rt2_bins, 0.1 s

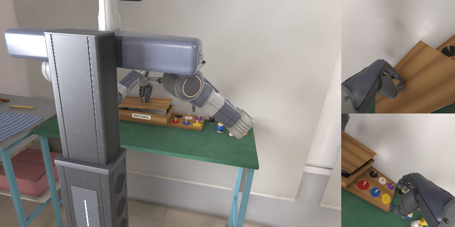R 588 -188 143, 17 0 -98, 98 2 17, 56, tips 15 12 124, 21 82 125, 4 82 126, -13 82 122, -28 85 109. L 663 107 116, 6 12 -99, -100 -3 -6, 5, tips 15 -33 123, 21 -48 124, 4 -58 126, -13 -49 122, -28 -50 110. Base. Camera -645 -347 631, 89 21 -40, 24 -97 4

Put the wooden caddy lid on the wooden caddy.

0 128 128 128 128 128 128 107 128 128 128 128 128 128 128 128 128 128 128 128 128 128 128 129 127 126 130 128 127 255 128 128 128 128 128 128 128 128 128 128 128 128 128 128 128 128 128 128
